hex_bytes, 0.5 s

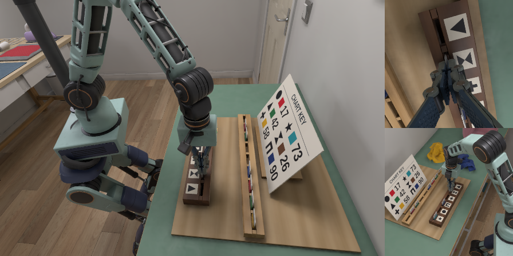R -17 518 404, 1 100 -1, -99 1 12, 0. Camera 592, -6 66 75, 100 9 0

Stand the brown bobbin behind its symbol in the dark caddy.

7F68047B2800800800CC0
